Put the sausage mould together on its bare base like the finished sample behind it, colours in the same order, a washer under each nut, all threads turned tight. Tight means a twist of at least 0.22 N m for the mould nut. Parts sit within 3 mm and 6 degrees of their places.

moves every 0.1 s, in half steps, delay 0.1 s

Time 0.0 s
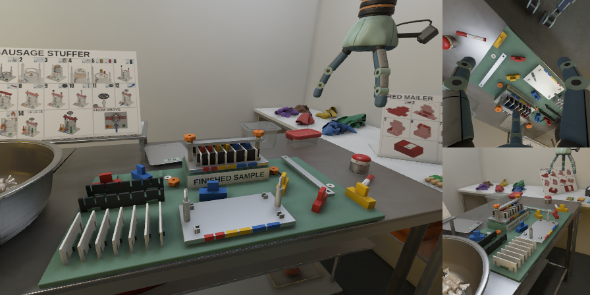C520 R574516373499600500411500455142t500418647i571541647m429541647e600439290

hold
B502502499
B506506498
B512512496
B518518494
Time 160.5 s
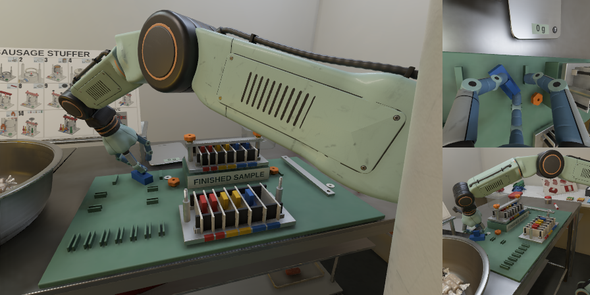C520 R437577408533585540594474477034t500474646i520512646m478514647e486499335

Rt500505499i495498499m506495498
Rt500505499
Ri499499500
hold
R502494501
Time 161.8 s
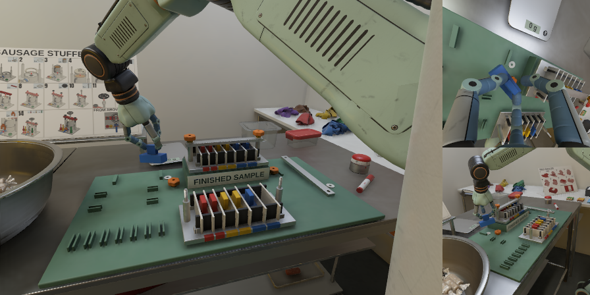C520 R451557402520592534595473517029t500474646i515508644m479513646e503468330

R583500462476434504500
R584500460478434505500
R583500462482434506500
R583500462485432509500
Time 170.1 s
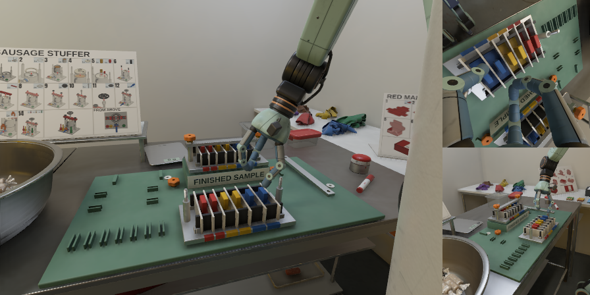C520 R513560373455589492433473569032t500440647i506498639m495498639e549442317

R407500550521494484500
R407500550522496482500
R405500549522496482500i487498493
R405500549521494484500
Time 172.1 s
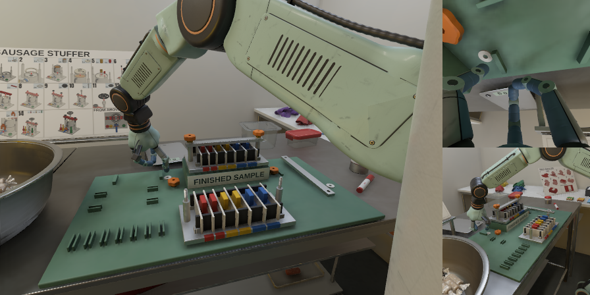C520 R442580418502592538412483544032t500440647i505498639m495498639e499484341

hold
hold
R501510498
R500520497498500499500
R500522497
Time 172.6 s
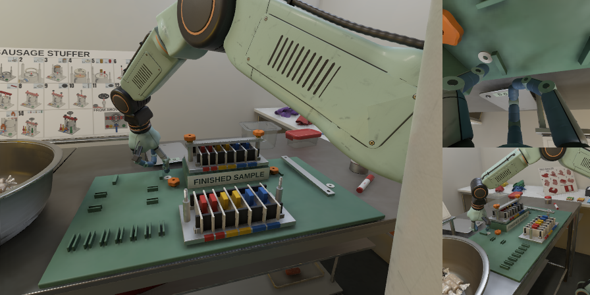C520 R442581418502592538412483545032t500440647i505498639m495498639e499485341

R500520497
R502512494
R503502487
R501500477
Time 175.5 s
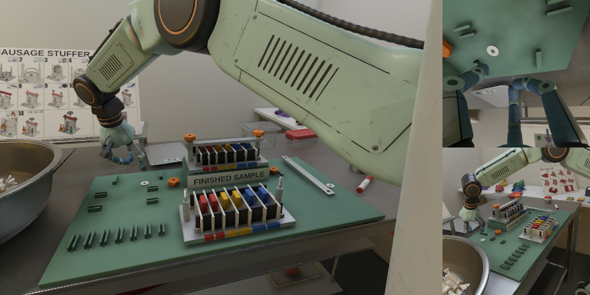C520 R428573407502593538412484544032t500440647i505498639m495498639e492486335

R502492501498500499500
hold
R500502500
Ri489497493m511497493
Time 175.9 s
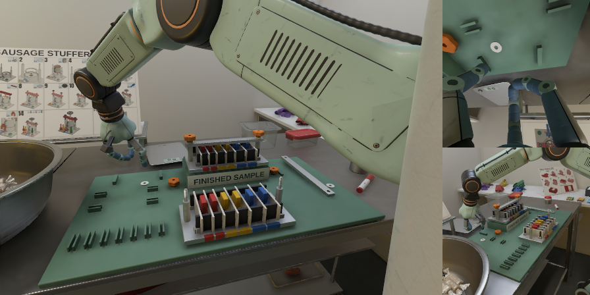C520 R428570407502593537411484544032t500440647i505498639m495498639e493484334

Rt500497501i499502501m501502501
Rt500490501i524516512m476516512
Rt500483500i548530512m450531512
Rt500486500i561539504m443537505
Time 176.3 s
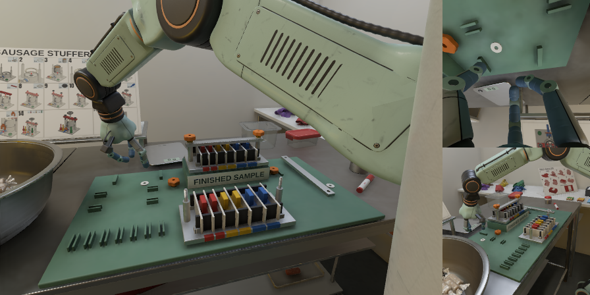C520 R428571407502593537411484544053t500433648i517506647m483506647e493484334

Rt500489499i546529496m455530496
Rt500494499
hold
Ri502502498
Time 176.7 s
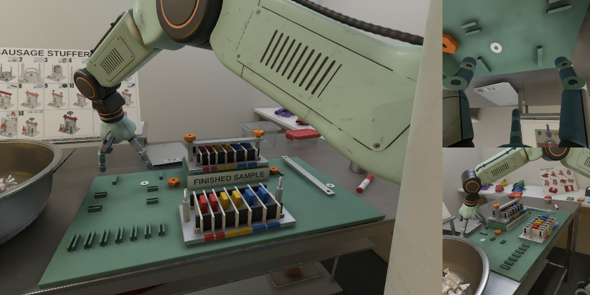C520 R428571407502593537411484544142t500419647i570539648m430540648e493484334

Rm500501499
R500496497t500506501i494498500m505497500
R500474490t500513500i489495500m511494500
R505446481t500512500i490494500m510494500
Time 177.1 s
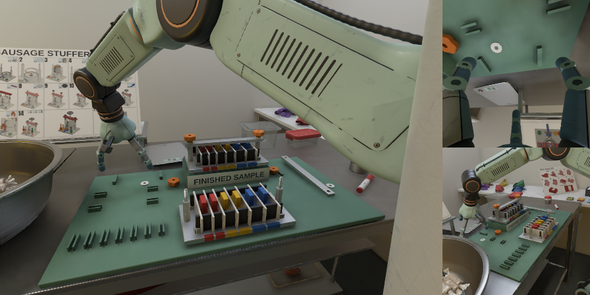C520 R428570407502593537411485544141t500422647i567539647m432539647e493484334

R518424471498496499500t500509499i491495499m509495499
R534416471497494497500t500506500i491495500m509495500
R559426478494492498500t500505500i490494500m510494500
R581444489493490496500t500505500i490494500m510494500
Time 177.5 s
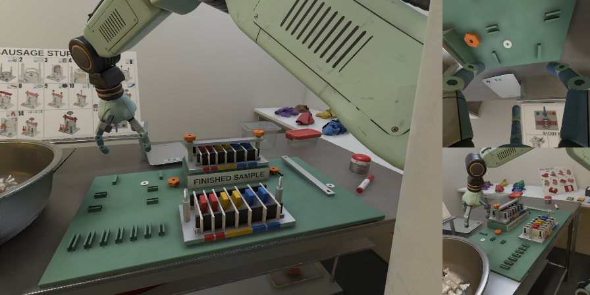C520 R434553401501593536410485541112t500434647i555532647m445532647e499472330

R595466500491488495500t500506500i490494500m510494500
R602484508491486492500t500508500i490494500m510494500
R604496512491484492500t500508500i490494498m510494498
R604500515491484495500t500509500i490494494m510494494
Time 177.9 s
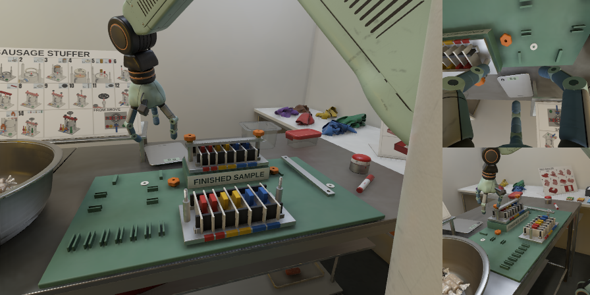C520 R455547401501595531406491532088t500443647i542524647m457524647e513459327

R604500515491486495500t500509500i490494490m510494490
R602500514491486495500t500508499i489494488m511494488
R601500516491486495500t500511494i496498494m504498494
R602500514491486495500t500512490i497498496m504498496
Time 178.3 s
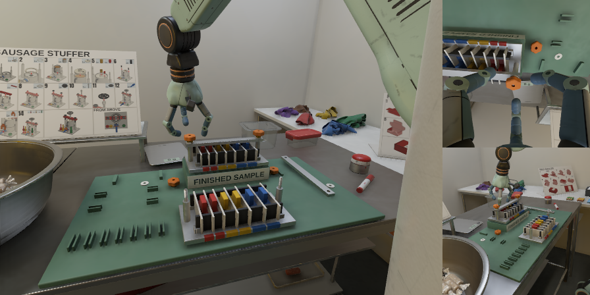C520 R478547405501597525402495521059t500454646i528516635m471516635e525452326

R604500515491484495500t500512488i498499498
R604500515491484495500t500510494
R601500516493486496500t500508500i491495495m508495495
R601500516491486498500t500498502i499499500m501499500
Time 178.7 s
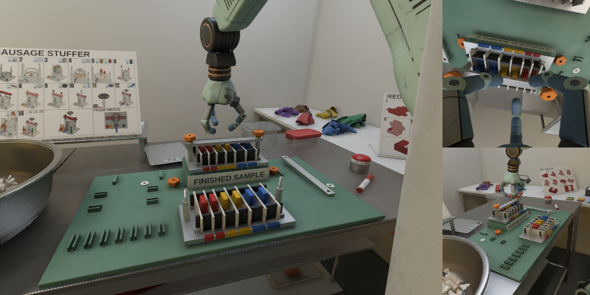C520 R501547408501598519400499510045t500469635i526515632m474515633e535448325

R602500514491484498500t500499497
R604500515491484495500t500500496i502501501m498501501
R604500515491484495500t500504497i494497497m506497497
R601500516491484498500t500501499i501501500m499501500
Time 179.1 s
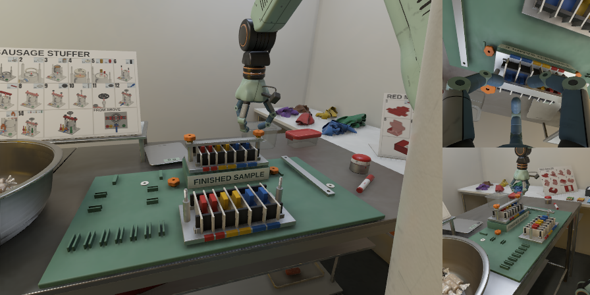C520 R524547411500599512400501498042t500469633i524514632m475514632e543447326

R602500514491484498500t500503498i497499499m503499499
R602502514491484498500t500499500i504502502m496502502
R604508515493484499500
R598518516494486498500
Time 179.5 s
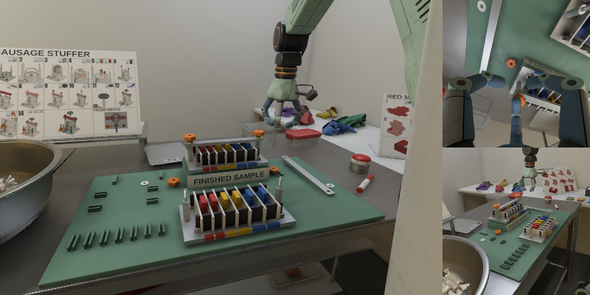C520 R547547414499600506401500485040t500471632i523514632m476514632e549448330

R585544513494488498500
R571566511494488498500
R554584510496492499500
R536596506498494499500
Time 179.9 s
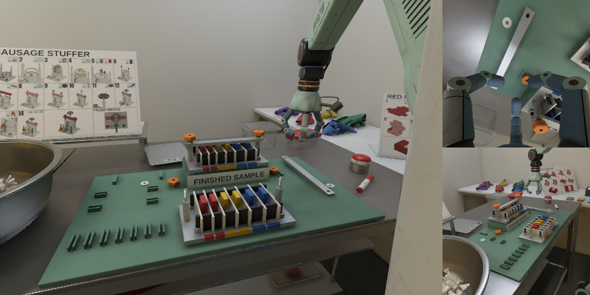C520 R565558417500600501403500476043t500470633i525514632m474515633e556453338

R522598502
R512594502500498500500
R507576501
R503554500
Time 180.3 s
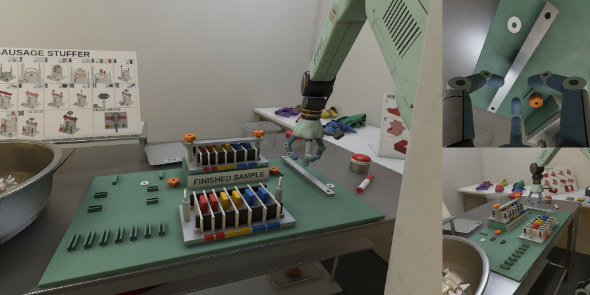C520 R569580418499600500404499473043t500470633i525514632m474515633e559462348

R500528500
hold
hold
hold
hold
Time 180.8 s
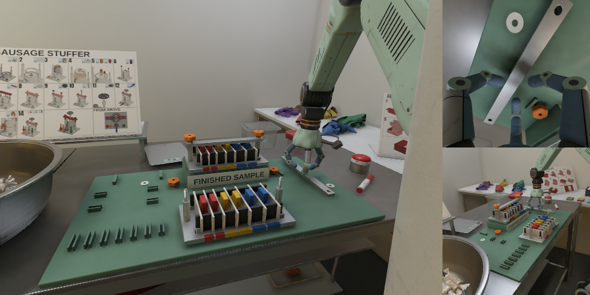C520 R570585418500600501404500474043t500470633i525514632m474515633e560465351

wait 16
R498500499
hold
R500500500
hold
R500500500498500499500
hold
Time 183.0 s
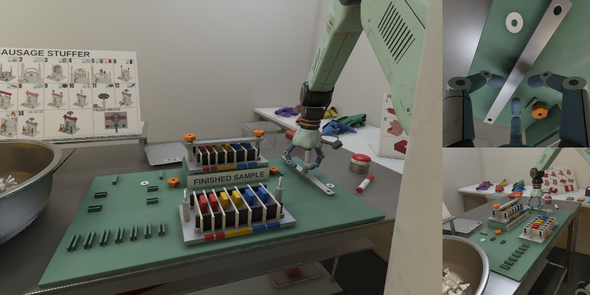C520 R569585418500600501404500474043t500470633i525514632m474515633e560465351

R500500500
hold
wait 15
R500500500502500501500
hold
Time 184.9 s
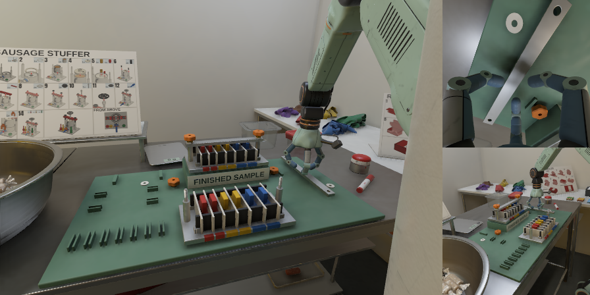C520 R569585417500600500404500474043t500470633i525514632m474515633e559465351

hold
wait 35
R500502500
hold
hold
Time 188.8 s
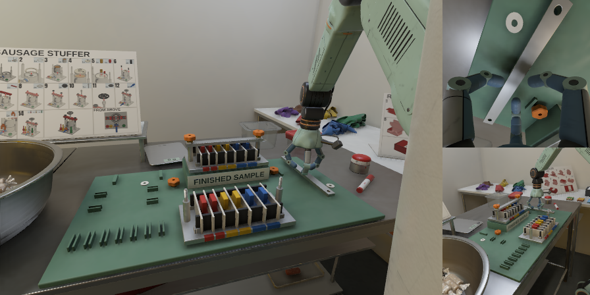C520 R569585417500600501404500474043t500470633i525514632m474515633e560465351

hold
R500502500
R500506500503496500500
R499510502503494500500
R499510502
R500510500
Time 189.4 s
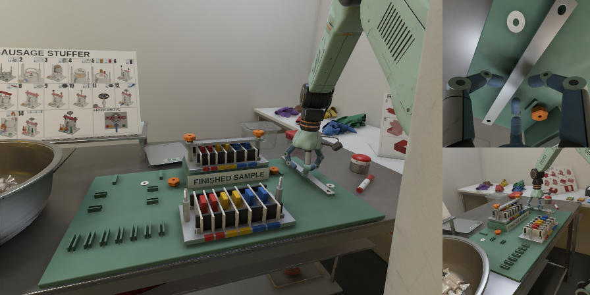C520 R569586418500600502404500471043t500470633i525514632m474515633e559466351

R500508500
R500508500
R500510500
R500510500
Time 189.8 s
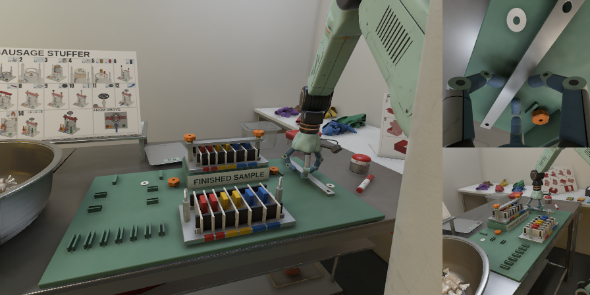C520 R569588418500600502404500471043t500470633i525514632m474515633e560467352

R500510500
R500508500
hold
hold
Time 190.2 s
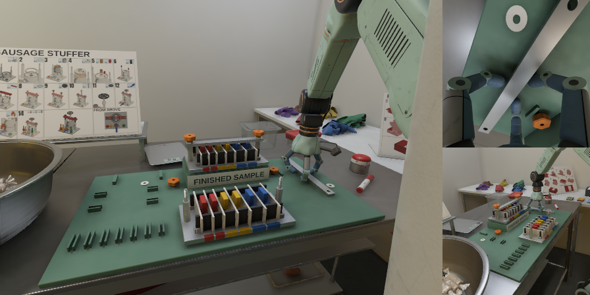C520 R569590418500600502404500471043t500470633i525514632m474515633e560468353

hold
Rt500502500i496498500m505498500
hold
Rt500506500i496498500m505497500
Ri496498500m505497500
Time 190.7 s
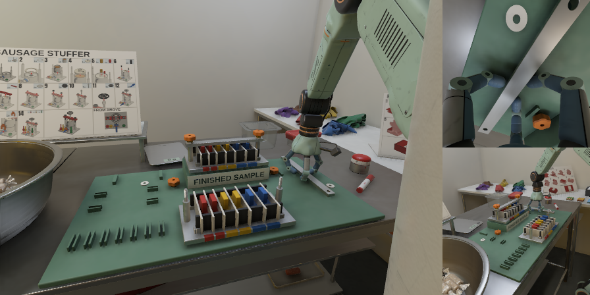C520 R569590418500600502404500471037t500472633i522513632m478513633e560468353

Rt500504500i496497500m504497500
Rt500498500i496497500m500499500
Ri495497499m499500499
Ri495497499
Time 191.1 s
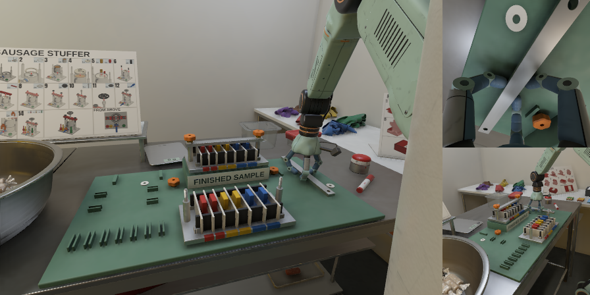C520 R569590418500600502404500471032t500474633i519512633m480512633e560468353

R500500500i495497499
Ri496497500
Ri496496500
Ri496496499
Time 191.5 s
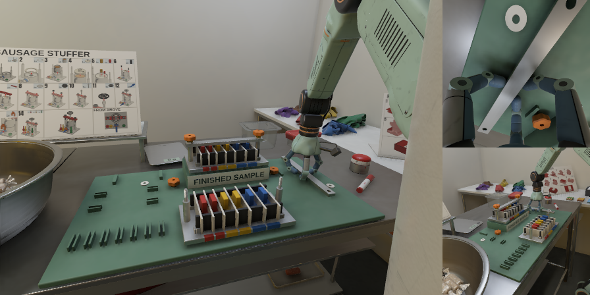C520 R569590418500600502404500471030t500472633i515510633m480512632e560468353

Ri495496499
Ri495496499
Ri495496499
Ri495495499
Ri495495498
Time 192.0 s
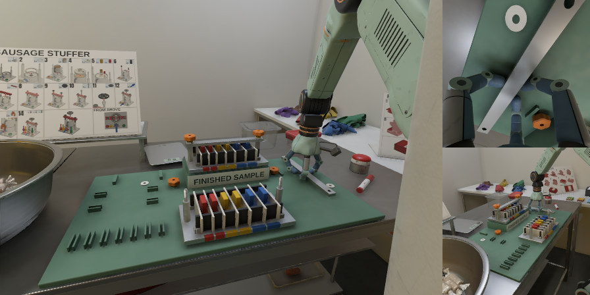C520 R569590418500600502404500471028t500471633i511508634m480512632e560468353

Rt500496500i494495498
Ri494495498
Rt500500499i496496496m503498498
Rt500508497i491493491m510494494
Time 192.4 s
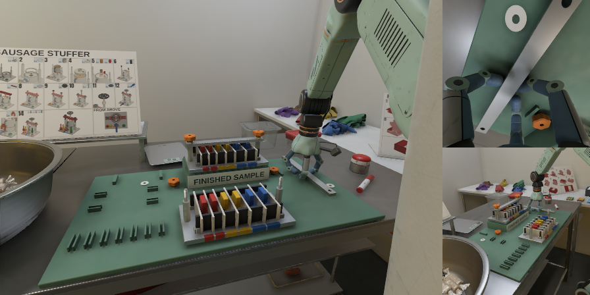C520 R569590418500600502404500471027t500467634i506505634m480512632e560468353

Rt500514494i486490485m516490489
Rt500515493i485489484m516491489
Rt500514493i487489487m511494494
Rt500515491
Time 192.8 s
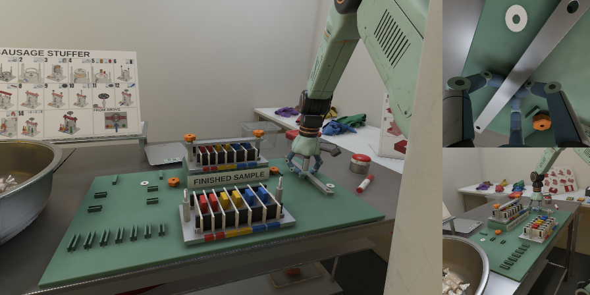C520 R569591418500600502404500471015t500470633i501504628m488506627e560468353

Rm511495493
hold
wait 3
R500496500
hold
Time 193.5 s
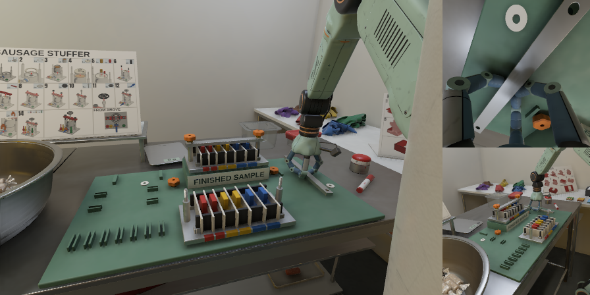C520 R569590418500600502404500471015t500471633i501505629m489506628e560468353

hold
R498470499
R497440497500502500500
R487416487500510500500
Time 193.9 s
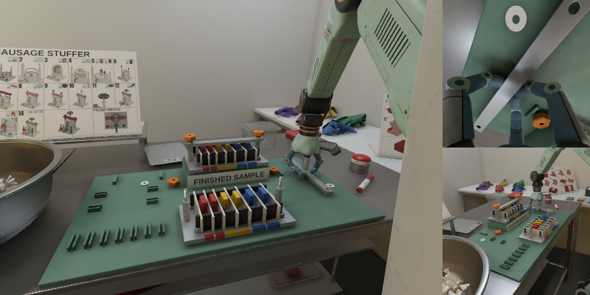C520 R569588418500600502404500471015t500471633i501505629m489506628e560467352

R475402477500520500500
R453404459500534500500
R436424442499546502500
R424450432497558500500
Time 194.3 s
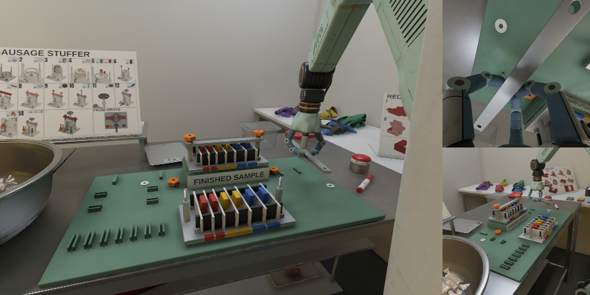C520 R563569413499600502401500486015t500471633i501505629m489506628e556455340

R416470426497564500500
R411484422499566502500
R413490421499566502500
R413492421497568500500
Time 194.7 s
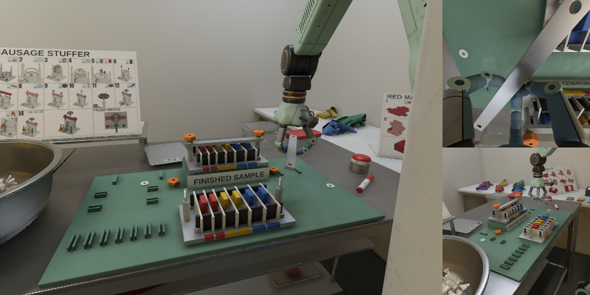C520 R545561397500600502405499532015t500471633i501505629m489506628e550446326

R411492422497568500500
R411492422499566502500
R411494422499566502500
R416496426499564502500
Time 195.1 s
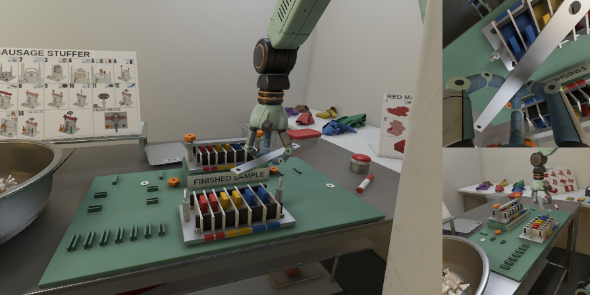C520 R526560380500600501433499574015t500471633i501505629m489506628e545441314

R424500432499558502500
R444510449496544502500
R466516469496528502500
R482512488499512502500
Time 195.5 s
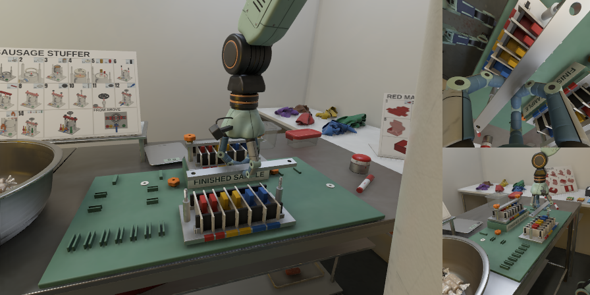C520 R510561365500600500469500595015t500471633i500505629m489506628e543439309

hold
hold
hold
hold
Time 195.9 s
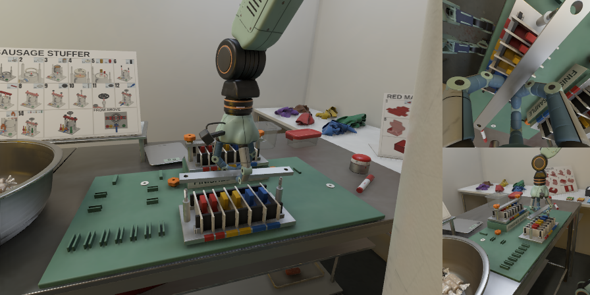C520 R507563363499600500474500597015t500471633i500505629m489506628e542440309

hold
hold
hold
R501498498
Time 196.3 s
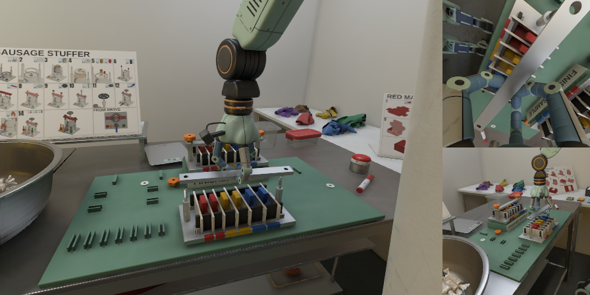C520 R507563364499600500474500597015t500471633i501505629m489506628e542440309

R501500498
hold
R500498500
hold
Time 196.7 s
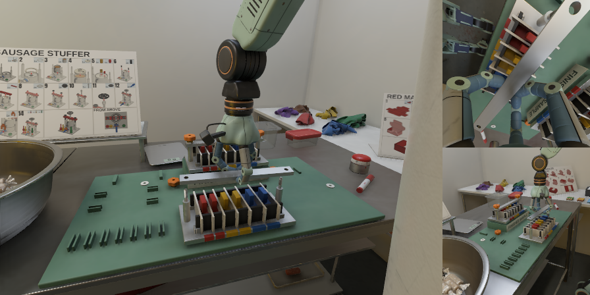C520 R508563363499600500474500597015t500471633i501505629m489506628e542440310

hold
R500500500497500500500
R499504502496498499500
R497506503493496499500
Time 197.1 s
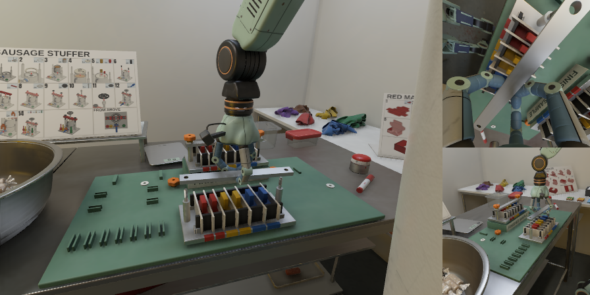C520 R507563363499600499474501597015t500471633i501505629m489506628e542440310

R497506503491494498500
R499506502491494498500
R497508503493494499500
R497508503493494499500
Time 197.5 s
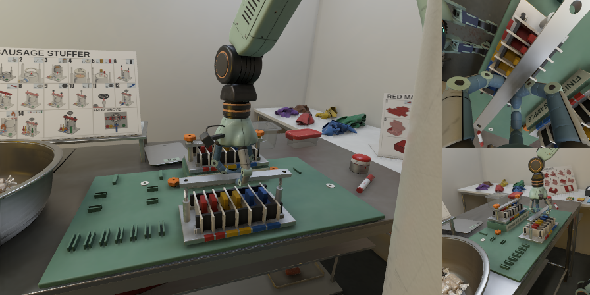C520 R507565364500600494471506595015t500471633i501505629m489506628e540442314

R499508502493496499500
R499506502494496501500
R500506500
R500508500
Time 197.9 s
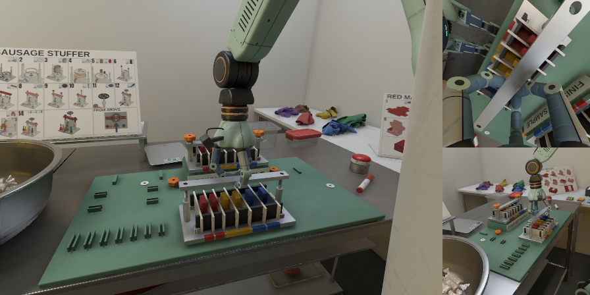C520 R507567364501599489467511594015t500471633i500505629m489506629e538444317

R500508500
R500508500
R500508500
R500508500
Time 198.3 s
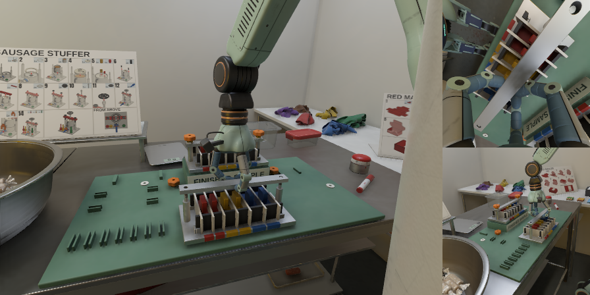C520 R507570364501599488467511594015t500471633i500505629m489506629e537444319

R500506500
R500506500
R500508500
R500508500
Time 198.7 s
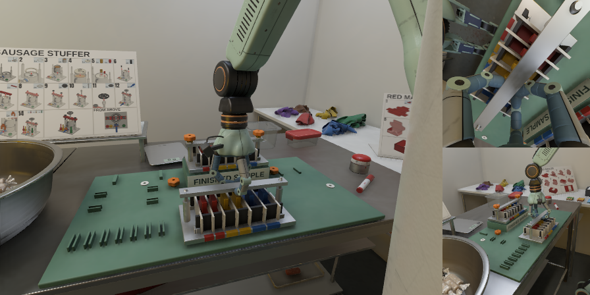C520 R506572364501599488467511594015t500471633i500505629m489506629e536445320

R500508500
R501508498
R501508498
R500496500
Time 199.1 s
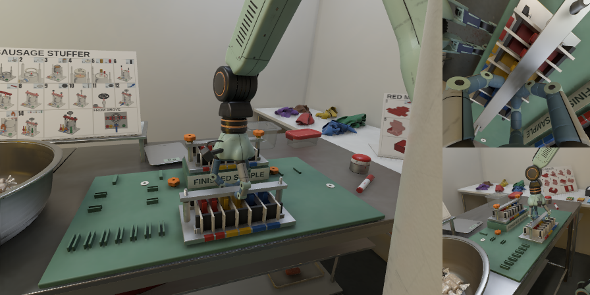C520 R507574364501599488467511594015t500471632i500505629m489506629e536446322

hold
hold
hold
hold
hold
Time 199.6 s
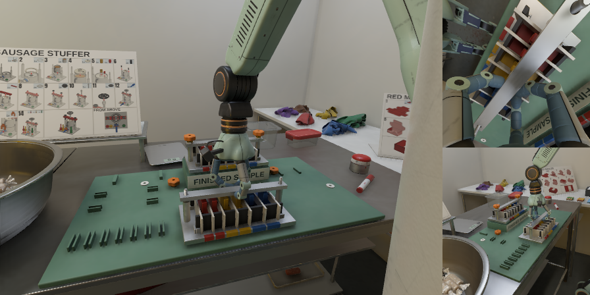C520 R507574364501599488467511594015t500471632i500505629m489506629e536446321

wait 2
R500498500
R500504500
R500506500
R500498500t500513493i488488486
hold
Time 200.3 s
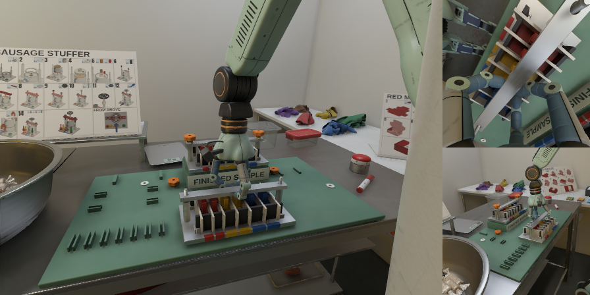C520 R506574364501599489467511594015t500471632i500505629m489506629e536446322

hold
hold
hold
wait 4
R502502501
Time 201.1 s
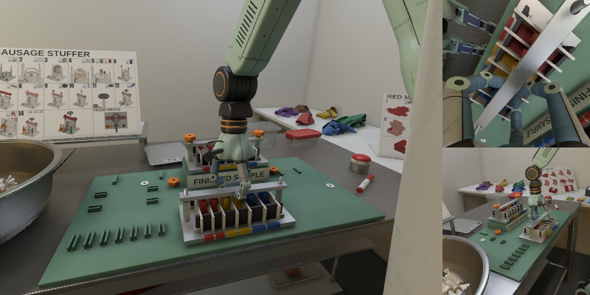C520 R506574364501599488467511594015t500471632i500505629m489506629e536446322

R502506501
R500506500
R500498500
hold
hold
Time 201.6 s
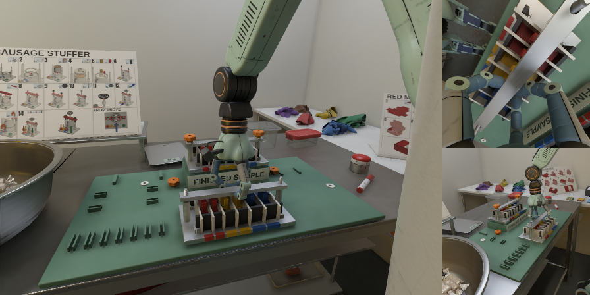C520 R507574364501599488467511594015t500471632i500505629m489506628e536446322

hold
R500498500
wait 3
R500500500
R500504500
R500506500
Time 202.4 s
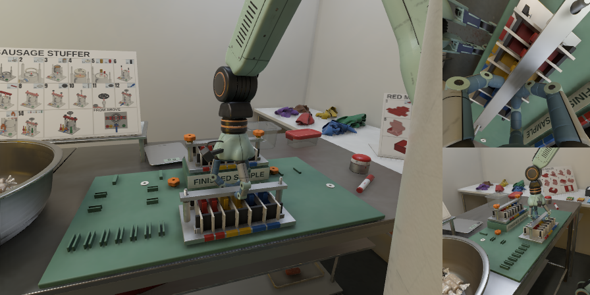C520 R507574364501599488467511594015t500471632i500505629m489506628e536446322

R500498500
hold
hold
hold
